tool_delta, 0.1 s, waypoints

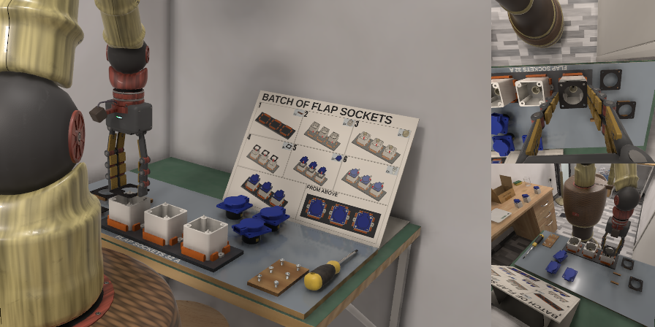R -228 447 1183, 0 100 0, -82 0 57, 62. Camera 559, 1 31 95, 100 -5 0

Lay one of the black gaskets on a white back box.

R499500513499500500495
